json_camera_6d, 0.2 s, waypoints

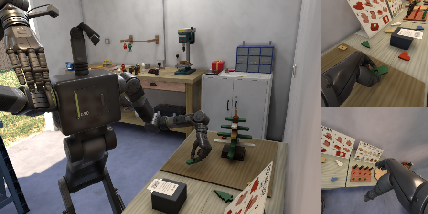R -305 -63 630, 4 94 33, 60 24 -76, 96, tips 15 -12 123, 21 106 124, 4 106 125, -13 107 122, -28 104 102. L 174 264 1271, -41 91 10, -43 -28 86, 13, tips 16 -26 124, 15 -64 125, 7 -44 68, -9 -40 60, -21 -40 55. Base. Camera 739, -4 -94 -33
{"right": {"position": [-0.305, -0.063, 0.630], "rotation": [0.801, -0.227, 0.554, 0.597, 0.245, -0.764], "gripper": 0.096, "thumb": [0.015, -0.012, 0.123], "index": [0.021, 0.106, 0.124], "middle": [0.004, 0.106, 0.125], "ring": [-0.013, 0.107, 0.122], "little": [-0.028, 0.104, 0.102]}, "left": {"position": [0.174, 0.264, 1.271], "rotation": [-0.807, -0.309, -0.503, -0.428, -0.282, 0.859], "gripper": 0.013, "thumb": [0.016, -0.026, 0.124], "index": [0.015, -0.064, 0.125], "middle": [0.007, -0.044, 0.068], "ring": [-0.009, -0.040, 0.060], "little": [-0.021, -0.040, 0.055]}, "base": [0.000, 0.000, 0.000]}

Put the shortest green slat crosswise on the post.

{"right": {"position": [-0.304, -0.063, 0.630], "rotation": [0.801, -0.226, 0.554, 0.597, 0.245, -0.764], "gripper": 0.096, "thumb": [0.015, -0.012, 0.123], "index": [0.021, 0.106, 0.124], "middle": [0.004, 0.106, 0.125], "ring": [-0.013, 0.107, 0.122], "little": [-0.028, 0.104, 0.102]}, "left": {"position": [0.198, 0.225, 1.254], "rotation": [-0.786, -0.276, -0.553, -0.490, -0.267, 0.830], "gripper": 0.000, "thumb": [0.016, -0.033, 0.122], "index": [0.016, -0.058, 0.123], "middle": [0.007, -0.044, 0.065], "ring": [-0.009, -0.041, 0.058], "little": [-0.021, -0.041, 0.053]}, "base": [0.000, 0.000, 0.000]}
